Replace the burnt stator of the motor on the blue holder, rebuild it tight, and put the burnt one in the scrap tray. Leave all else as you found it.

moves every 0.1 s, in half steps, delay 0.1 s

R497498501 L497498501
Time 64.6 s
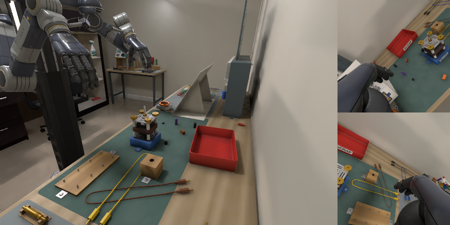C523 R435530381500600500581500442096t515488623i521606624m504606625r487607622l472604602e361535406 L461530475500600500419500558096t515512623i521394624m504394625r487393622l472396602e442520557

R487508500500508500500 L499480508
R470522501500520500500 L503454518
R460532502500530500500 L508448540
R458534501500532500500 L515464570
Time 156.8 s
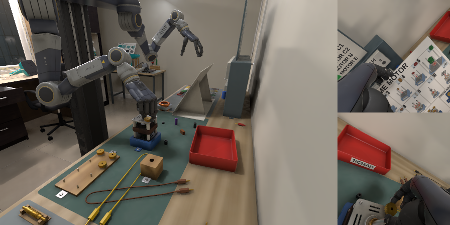C523 R482567396500600500577500437010t515530624i515567625m506544574r490541566l478539559e390549410 L534518520500600500419500558096t515512623i521394624m504394625r487393622l472396602e467521565

R496500499500424500500t501509498i501492498m500500497r500500497l501500497
R496498499500406500500t500506499i501494499m500500497r500500497
R497498501501402498500t500508498i501492498m500500497l500500498
R498498499503402499500t501510497i502490497m500500497r500500497l500500498
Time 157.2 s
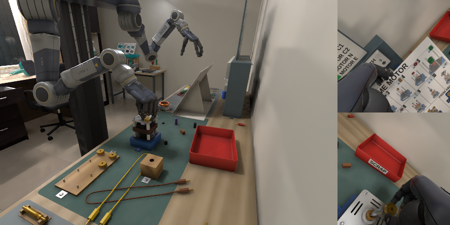C523 R482567396499600500597500477009t515531624i515565625m506544570r490541562l479540556e387549410 L533518520500600500419500558096t515512623i521394624m504394625r487393622l472396602e467521565

R498500499502404501500t502512497i502488497m500500497r500500497l500500498
R498498499500404500500t502513496i502487496m500500497l500501498
R497498501503404499500t503515495i502485495m500500497r499501497l500501498
R497498501503404499500t502516495i502484495m500500497l500501498
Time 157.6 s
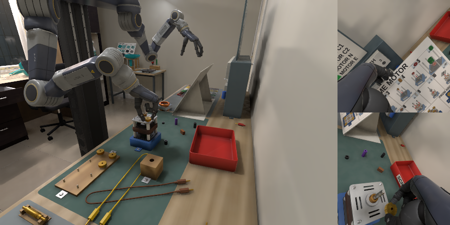C523 R482567396499600499588501547008t514531624i516565625m506544566r491540559l479540554e391545395 L534518520500600500419500558096t515512623i521394624m504394625r487393622l472396602e467521565

R497498501503404499500i502485495
R497498501500404500500m500501498r500501499l500501499e566440433
R497498501500412500500
R497494501502444501500
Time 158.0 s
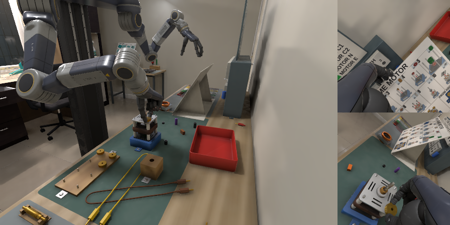C523 R482567396500600500535500594008t514531624i516564625m506544563r490541557l478541552e403534379 L534518520500600500419500558096t515512623i521394624m504394625r487393622l472396602e467521565

R497490501t504516495r500501499
R497492501501498498500
Rt503514496i502488497
R496500499t501508498i500494499
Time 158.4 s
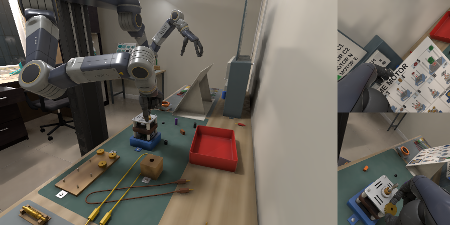C523 R482566396500600500510500599008t515531624i516564624m506545563r490543556l478542551e409529375 L534518520500600500419500558096t515512623i521394624m504394625r487393622l472396602e467521565

Rt501506498i500495499
hold
hold
Rt501507498i501492498
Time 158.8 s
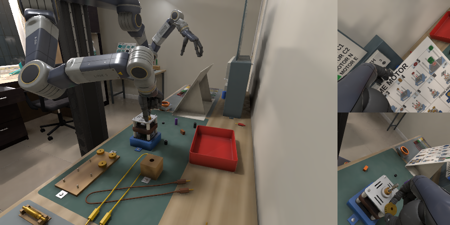C523 R482566396500600500511500599009t515531624i515566625m506545563r490543556l478542551e409529375 L534518520500600500419500558096t515512623i521394624m504394625r487393622l472396602e467521565

R498498499
hold
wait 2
R496480499
R492464498500502500500
